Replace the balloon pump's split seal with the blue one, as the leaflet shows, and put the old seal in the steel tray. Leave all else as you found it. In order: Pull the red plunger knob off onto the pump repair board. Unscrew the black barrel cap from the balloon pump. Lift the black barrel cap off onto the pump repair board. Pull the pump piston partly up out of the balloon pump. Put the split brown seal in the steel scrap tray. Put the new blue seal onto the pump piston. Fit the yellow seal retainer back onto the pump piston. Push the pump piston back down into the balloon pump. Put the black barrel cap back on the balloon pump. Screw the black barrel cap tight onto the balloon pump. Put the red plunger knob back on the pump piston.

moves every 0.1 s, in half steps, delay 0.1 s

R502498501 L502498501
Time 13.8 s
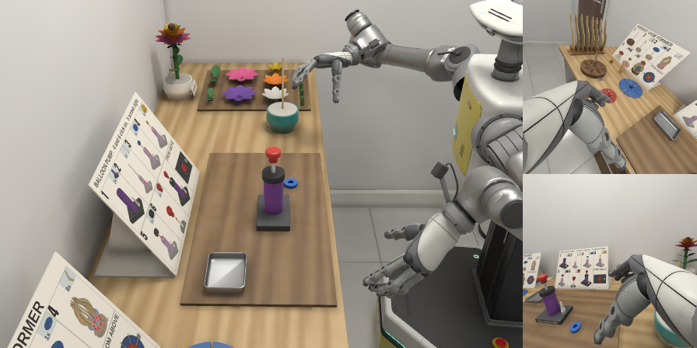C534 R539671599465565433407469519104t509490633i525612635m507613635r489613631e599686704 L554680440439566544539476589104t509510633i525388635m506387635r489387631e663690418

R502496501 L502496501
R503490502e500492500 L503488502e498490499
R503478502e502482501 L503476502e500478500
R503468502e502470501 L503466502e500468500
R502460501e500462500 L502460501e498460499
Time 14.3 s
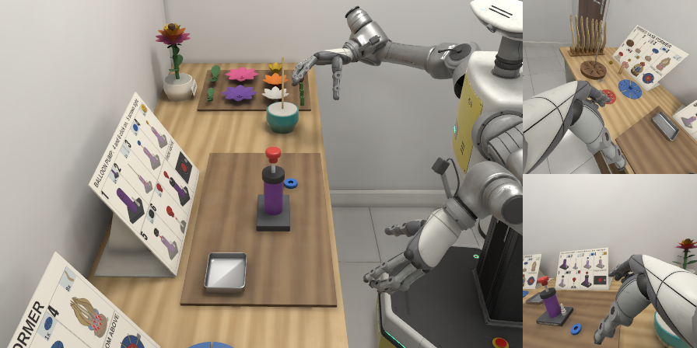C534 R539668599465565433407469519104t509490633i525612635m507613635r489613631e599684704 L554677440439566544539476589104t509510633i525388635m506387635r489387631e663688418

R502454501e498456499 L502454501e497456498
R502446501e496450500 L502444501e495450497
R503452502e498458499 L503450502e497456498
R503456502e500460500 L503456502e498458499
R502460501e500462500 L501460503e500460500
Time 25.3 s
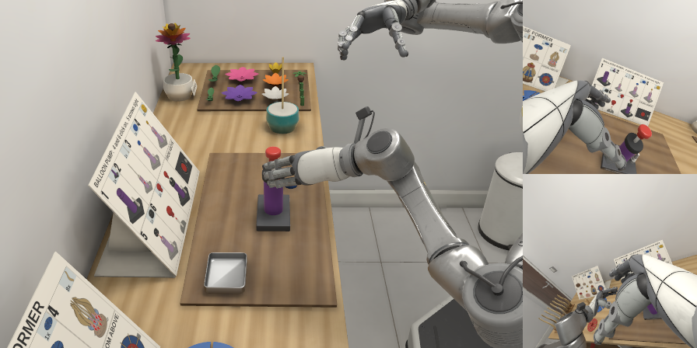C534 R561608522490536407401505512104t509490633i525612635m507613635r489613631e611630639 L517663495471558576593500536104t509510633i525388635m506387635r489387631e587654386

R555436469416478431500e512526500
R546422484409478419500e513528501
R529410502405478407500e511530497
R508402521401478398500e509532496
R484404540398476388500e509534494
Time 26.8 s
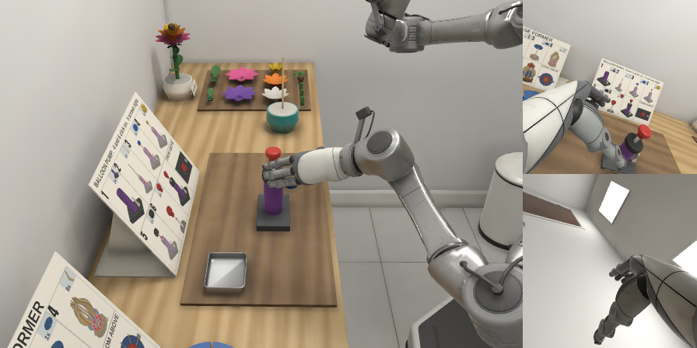C534 R528581543401505487504419442104t509490633i525612635m506613635r489613631e608644632 L516663495471558576593500536104t509510633i525388635m506387635r489387631e587654386

R442614499410500403500e481508478
R457620497417508407500e481506478
R471622494424516414500e482504479
R483618494436524422500e481500481
R493612496448528429500e481498481
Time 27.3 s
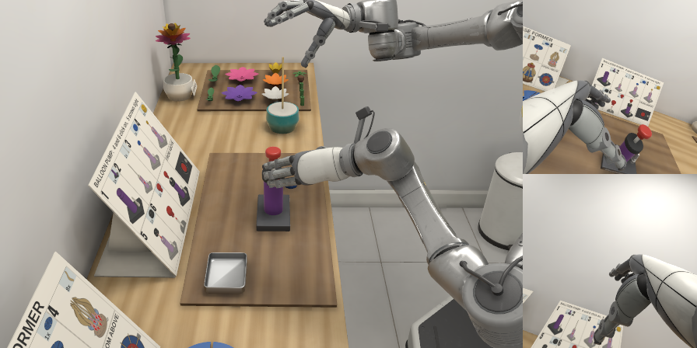C534 R516615541430560461431429514104t509490633i525612635m506613635r489613631e604646627 L516663495471558576593500536104t509510633i525388635m506387635r489387631e587654386

R503604495455530436500e483500482
R511592497464530444500e485498483
R513580501473528452500e487498487
R515566502480526461500e488498490 L503498502
R515552502486522470500e489496491
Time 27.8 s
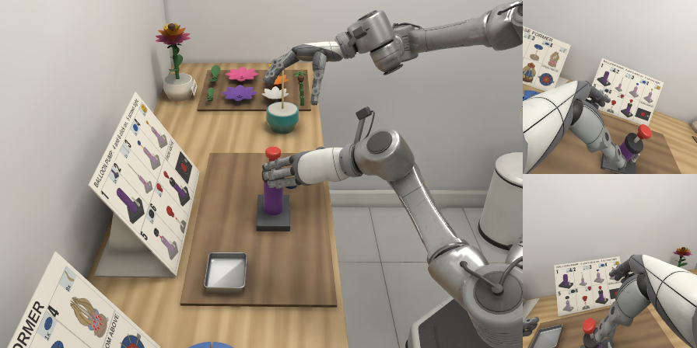C534 R518642540454573450417483553104t509490633i525612635m506613635r489613631e601647623 L517663495471558576593500536104t509510633i525388635m506387635r489387631e587654386

R515538502491516477500e493496493
R511524502495512485500e493498493
R509512501498506492500e494498494
R504502500
hold
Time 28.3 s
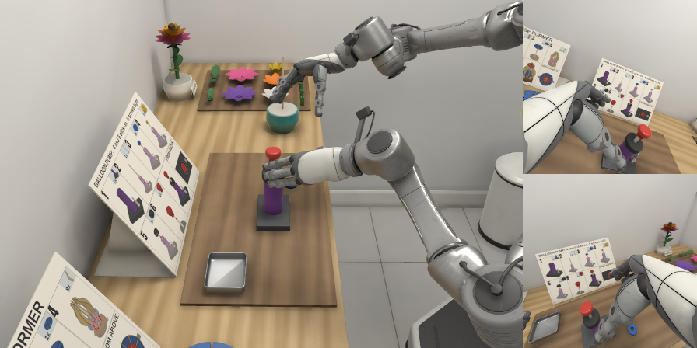C534 R520650540459576450422500563104t509490633i525612635m506613635r489613631e599647621 L517663495471558577593500536104t509510633i525388635m506387635r489387631e587654386

hold
hold
hold
hold
R504496500
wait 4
Rr499486501
Rr499458493
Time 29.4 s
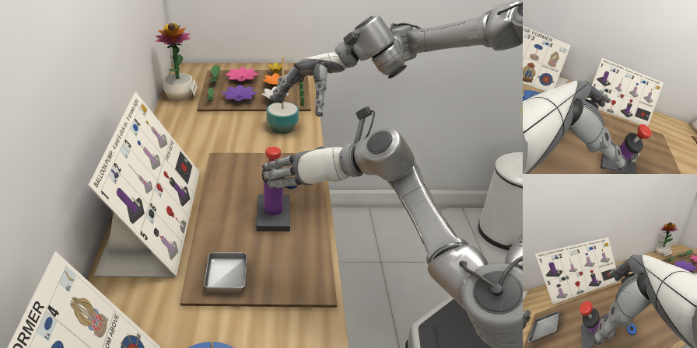C534 R521649540460576450422500563104t509490633i525612635m506613635r489613631e599647622 L517663495471558577593500536104t509510633i525388635m506387635r489387631e587654386

Ri501500500r500435465
Rr501446446
Rr502473452
hold
Rr501499492
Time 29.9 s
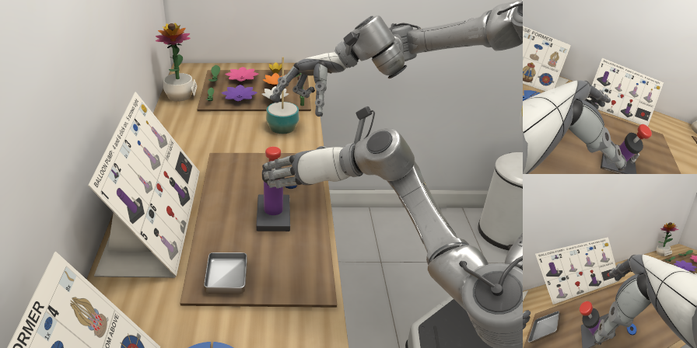C534 R521649540460576450422500563104t509490633i526612635m506613635r489543578e599647622 L517663495471558577593500536104t509510633i525388635m506387635r489387631e587654386

Rt500503501i500499500m500499500r500500495 Lt500499500i500501500m500501500r500501500
R494504494506502494500t501506501i500495501m500496500 L500510507502500501500t501496501i500504501m500504500r500504500
R485510483516504486500t501509501i500492501m500492500 L498530515t501493500i500507500m500508500r500508500
R479514473522504481500t502510500i500490500m500490500 L491554525503500502500t501491500i500509500m500510500r500510500
R476516471524504480500t502509500i500490500m500489500 L488576535505500503500t502490500i500510500m500511500r500511500e512562541
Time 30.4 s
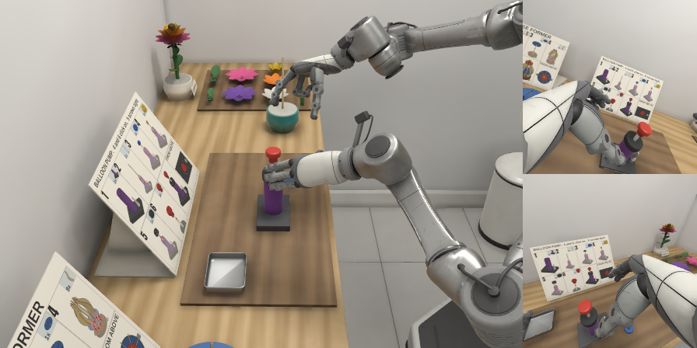C534 R518651538464583456423501564093t510498634i526605636m506607635r489543572e595645618 L516667497471557577593500536095t510504634i525394636m506393635r489393631e588657387

R476518471526504478500t501509499i500491499m500489500 L486588541507500504500t502490500i500510500m500511500r500511500e517568548
R476516471526504478500t502509500i500490500m500489500 L487588544507498504500t500494500i500503500m500502500r500506500e519568552
R477516469524504480500t502510500i500490500m500489500 L489584543505498503500t500499500m500501500r500501500
R476516471524504480500t500502500i500499500m500499500 L490578539505500503500t500498500i500501500m500502500r500501500
R476516471526504478500t501512500i500495500m500495500r500501498e459452429 L491560530506500502500t500494500i500503500m500502500r500502500
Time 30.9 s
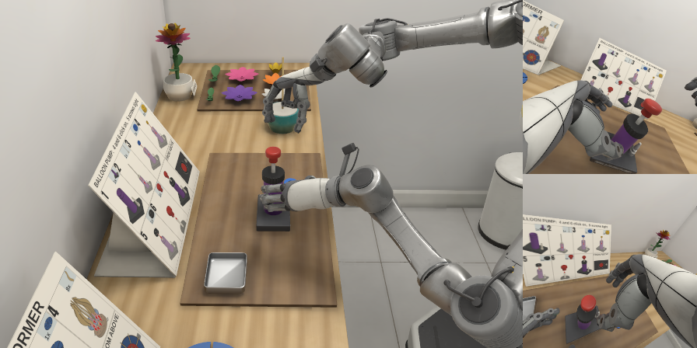C534 R512658531482596478426501567062t512512634i526590636m506590635r489543572e582636602 L512690509469552580593501536076t511495634i525402635m506402635r489403631e592674400

R476518471526504478500t500501500i500498500m500498500r500501500e460440428 L494540520t501481499i500510500m500505499
R478516472523504482500t501503500i500495500m500495500e469442433 L500522512t500499500i500501500m500502500
R482512477521502485500t500507499i500495499m500495499r500499500e476444440 Li500501500m500502500r500501500
R490506486514502490500t500499500i500499500m501500500r500499500e486464458 Li500497500
R498500496t500499500m501500500e495484482
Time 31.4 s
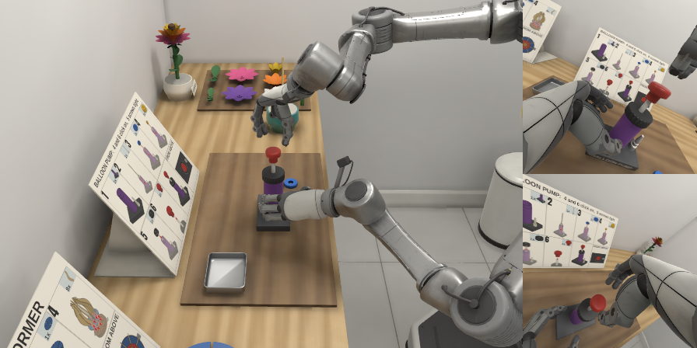C534 R506663524500600500428500570050t513519634i526585635m506585635r489543571e572621584 L510698512469550581593500536067t512490634i525407636m506406635r489406631e596681407

Ri500501500e499498497
R502498504m500499500
hold
hold
R502514501t500501500e500498500 L495506516t500498500i500502500m500502500r500502500
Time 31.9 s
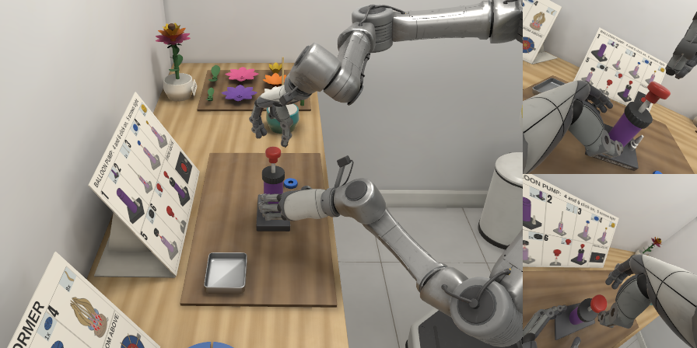C534 R505663524500600500429500570054t513516634i526586635m507586635r489543571e572619582 L510698512469550581593500536069t512492634i525406636m506407635r489406631e596681407

R503532502t500506500i500498500m500498500r500501499e501496503 L489516533t500495500m500501500
R502542504t500501500i500499500m500499500r500501500e502502504 L486520545t500498500i500501500m500501500r500501500
R502542504 L486522545i500501500
R503538502r500500501 L487520539
R504532500 L490514531t500501500
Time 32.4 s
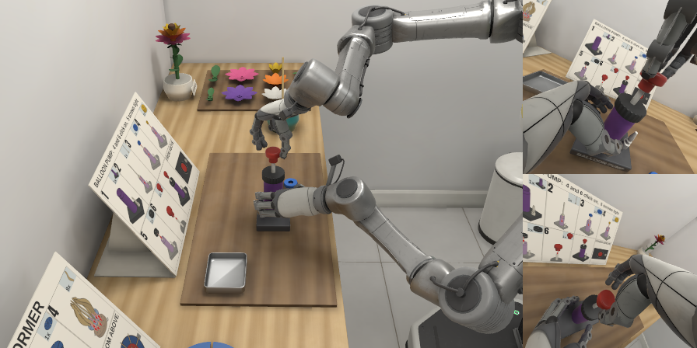C534 R505672524500600500429500570051t513518634i526584635m507584635r489544571e572620582 L507704522469550581593500536065t512489634i525408636m506408635r489408631e594684415

R503518502 L495506518
hold
hold
Rt500502500i500499500m500498500 Lt500498500i500501500m500502500r500502500
Rt501505500i500495500m500495500 L502498501t501495500i500505500m500505500r500505500
Rt501508500i500492500m500492500
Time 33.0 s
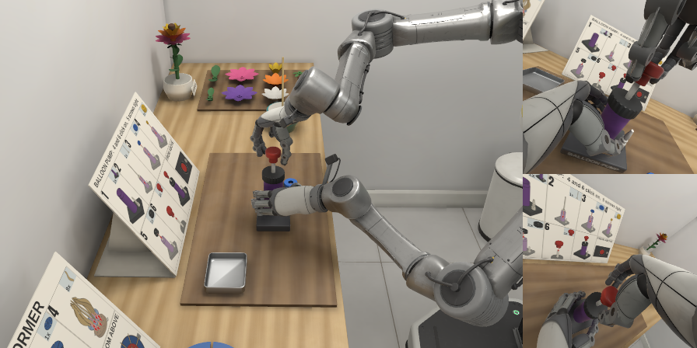C534 R505676524500600500429500570050t513518634i526584635m507584635r489544571e572623582 L505705525469550581593500536064t512489634i525409635m506409635r489408631e593685420

Rt502510500i500489500m500490500 Lt501495500i500505500m500505500r500505500
Rt502510500i500489500m500489500 Lt501496500i500505500m500505500r500505500
Rt502510500i500490500m500493500 Lt501496500i500505500m500505500r500505500
Rt500503500i500496500m500495500 Li500505500m500505500r500505500
Rt500499500i500501500m499500500 Lt501497500i500505500m500505500r500505500
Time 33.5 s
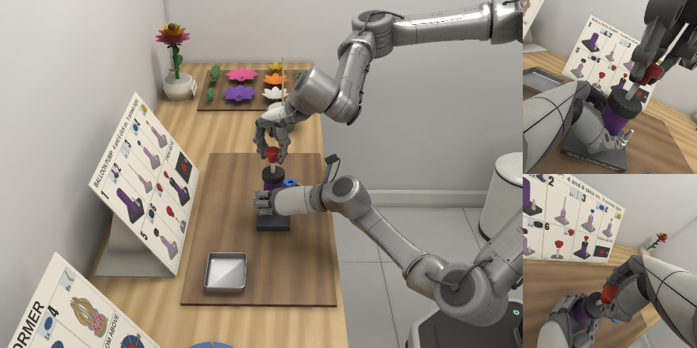C534 R505676524500600500429500570025t515529634i526570635m507570635r489544571e572623582 L505705525469550581593500536048t513482634i525417636m506417635r489417631e593685420

Rt501512497i499495499m499495498r500500498 Lt501497500i500505500m500505500r500505500
Rt502525492i498489496m499489495r500500497 Lt501496500i500505500m500505500r500505500
Rt503530489i498485495m500486494r500500497 Lt500501500i500505500m500499500r500505500
Rt502526490i498487495m500489495r500500497 Li500502500m500499500r500502500
Rt502526491i498487496m500489496r500500497 Lt501487498i499507498m500504499
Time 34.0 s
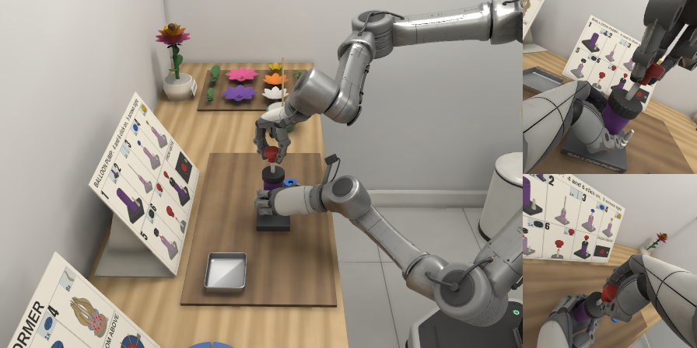C534 R505676524500600500429500570018t516533633i525568634m507566634r489544568e572623582 L505705525469550581593500536043t513481634i525423636m506420636r489423632e593685420

Rt502524492r500500497 Lt502472494i499513496m500509498r500504499
R502490501t502524492r500500497 L503500502t504463489i498519494m500511497r500505499
R502474501t501523492i498488497m499490496r500501497 L502504501t503465490r500506499e496500502
R502454501t501522493i498489497m499491497r500501497 L503508499t503465489i498520494m500512496e499500502
R502434501t500514496i499492498m500494498r500501497 L503508499t503465490m500512497e502502504
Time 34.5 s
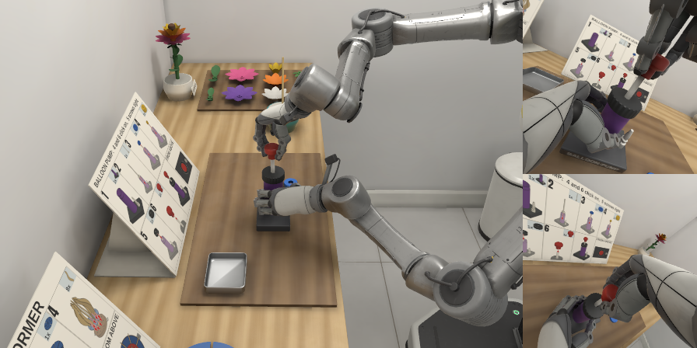C534 R506673525500600500429500570018t516533633i525568635m506566634r489544564e572622582 L505705525469550581593500535039t514478634i525424635m507421635r489423631e593685420

R502424501t500512497i499493498m500495498e494442501 Lt503465489e501502506
R502434501t500512497r500501498e496438500 Lt503465489
R502450501t500515496i499492498m500494498e498452499 Lt503465489
R500464500t500517495m500493497r500502499e498462499 Lt503465489m499512497
R502474501t500517495i499491498e500470500 Lt503466489
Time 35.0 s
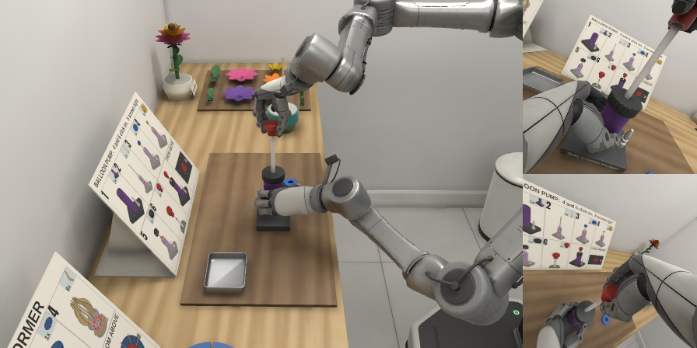C534 R506657525500600500429500570019t516532633i526568635m507566634r489546560e571609583 L505705525469550581594500535038t514478634i525424635m507421635r489422631e593685421

R502476501t500518495i498490497m500492497e502472501 Lt503466489
R502476501t500517495e501472498 Lt503465489r500506498
R502472501t499514496 Lt503465489i498519495
R502474501t499513496i499492498 Lt503466489
R502474501t499513496i499493498 Lt503466489r500505499
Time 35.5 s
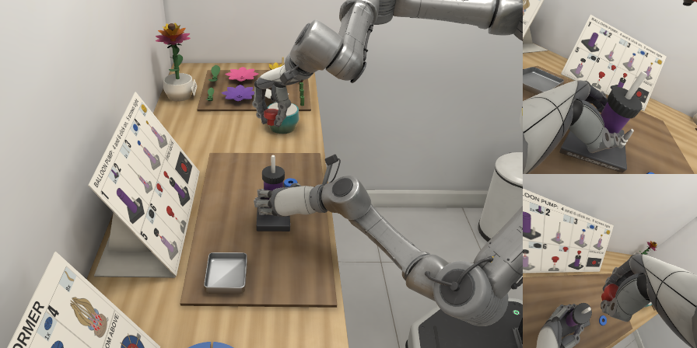C534 R505651525500600500429500570015t516535633i525566635m507566634r489547560e572601583 L505705525469550581594500535038t514478634i525425635m507421635r489422631e593685420

R502472501t499513496e503474499 Lt503466489
R502482501t499512497m499493498e503476499 Lt503466489
Rt499512497 Lt503466489
R502498501t499512497 Lt503466489
Rt498512497i499494498m500494498 Lt503466489
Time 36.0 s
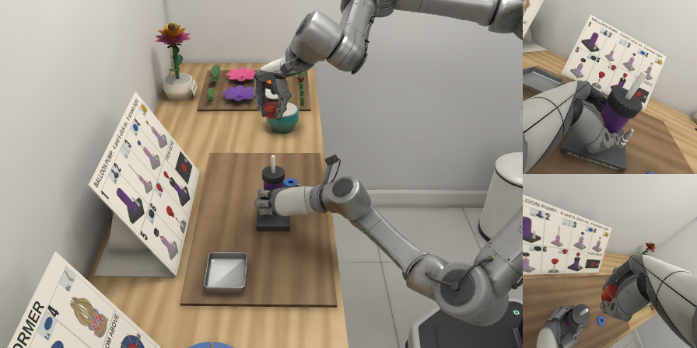C534 R506646525500600500429500570016t516534633i526566635m506565634r489547560e572597583 L506705525469550581594500535038t514478634i525424635m507421635r489422631e593685421

R501500503t498510497m500495498 Lt503466489
R496514521t498510497i499495498 Lt503466489
R491532544t498509498i499495499 Lt503466489
R485554573t498509497m500496498 Lt503466489
R481570594t498510497m500495498 Lt503466489
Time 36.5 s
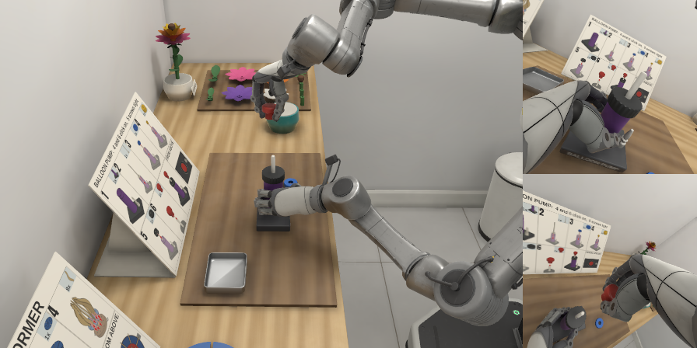C534 R504651531500600500429500570016t516534633i526566635m506565634r489547560e572599586 L506705525469550581594500535038t514478634i525424635m507421635r489422631e593685421

R478580607t498511497e522540570 Lt503466489
R477582608t498510498 Lt503466489
R478580607t497510498 Lt503466489
R478582607t497510497 Lt503466489
R478588602t497510497m500496498e522546540 Lt503466489
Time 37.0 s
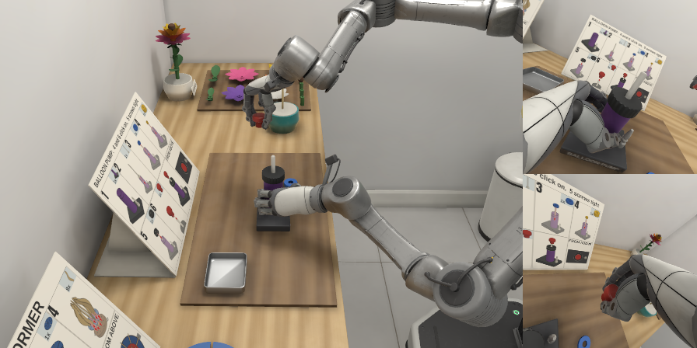C534 R498673559501600500429500570016t516533634i526566635m506565634r489547560e578610603 L505705525469550581593500535038t514478634i525424635m507421635r489422631e593686420

R479594593t497509498i499496499m500496499e520546529 Lt503466489
R486598571t497508498e515554517 Lt503466489
R490602550t497509498e509562501 Lt503466489
R495602527t497508498e506562490 Lt503466489i497520494m499512496
R499600509t497508498e502564478 Lt503466489
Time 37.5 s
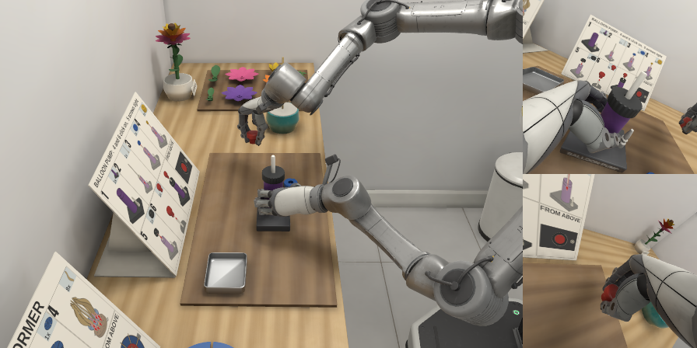C534 R493700579501600500429501570016t516533634i526566635m506566635r489547560e583623610 L505705525469550581593500536038t514478634i525424635m507421635r489422631e593685420

R501582498t496507498m500497499e502556475 Lt503466489
R500558496t496506498e501538479 Lt503466489
R502538497t496506498i500496499 Lt503466489
R501526498t497505499i500497499m500498499 Lt503466489
R500512500t499502500i500499500m500499500 Lt503466489
